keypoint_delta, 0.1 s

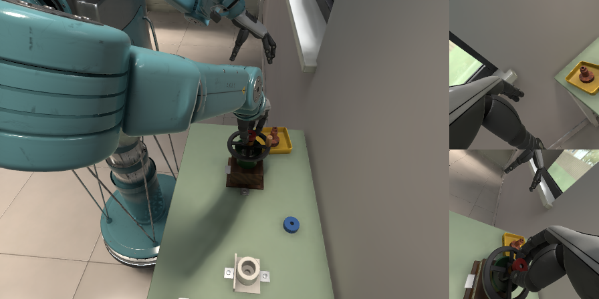R 70 430 441, -1 100 0, 57 0 82, 18, tips 16 29 124, 25 62 125, 6 63 125. L 92 402 750, 0 100 0, -100 0 7, 96, tips 15 12 123, 21 -106 124, 4 -106 125. Base. Camera 1387, 2 74 67, 100 -2 0

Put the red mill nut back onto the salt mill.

R500502500503500517497500483t501517494i498491497m499492497 L500500500 B500500500
